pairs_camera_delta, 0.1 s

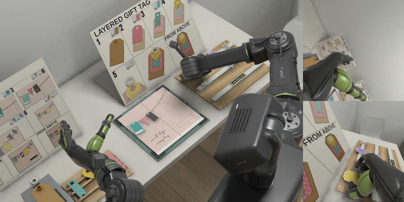R 145 -114 1889, -27 33 90, 73 -53 42, 28, tips 17 17 107, 16 77 108, 6 43 74, -10 40 66, -22 39 59. L -153 51 1198, 3 -79 61, 95 -17 -28, 96, tips 15 12 123, 21 -106 124, 4 -106 125, -13 -107 122, -28 -104 102. Base. Camera 1389, -5 -65 -76

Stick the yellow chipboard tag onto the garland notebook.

R: position x=-1 y=+1 z=-2 grip=-1 index index_x=+0 index_y=+0 index_z=+0 middle middle_x=+0 middle_y=+0 middle_z=-1 ring ring_x=+0 ring_y=+0 ring_z=+0 little little_x=+1 little_y=+0 little_z=+0 | L: position x=+0 y=+0 z=+0 rotation rx=+0.1 ry=+0.0 rz=+0.0
